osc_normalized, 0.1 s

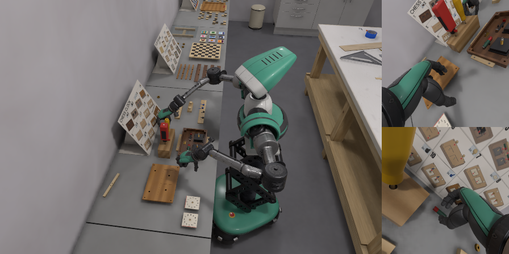R 587 -108 903, 1 -2 -100, 100 10 0, 26, tips 15 26 124, 24 67 125, 6 67 125, -10 40 66, -21 39 59. L 391 297 993, 0 0 -100, -91 42 0, 75, tips 15 -1 124, 24 -92 126, 6 -92 125, -10 -41 66, -21 -39 60. Base. Camera 305 1241 2155, 6 -73 -68, -100 -8 1

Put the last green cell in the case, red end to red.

[-0.002, -0.003, -0.034, 0.000, 0.000, 0.000, 0.47, 0.000, 0.000, 0.000, 0.000, 0.000, 0.000, 0.000, 0.000, 0.000, 0.000, 0.000, 0.000, 0.000, 0.000, 0.000, 0.000, 0.000, 0.000, 0.000, 0.000, 0.000, -0.56, 0.000, 0.000, 0.000, 0.000, 0.000, 0.000, 0.000, 0.000, 0.000, 0.000, 0.000, 0.000, 0.000, 0.000, 0.000, 0.000, 0.000, 0.000]
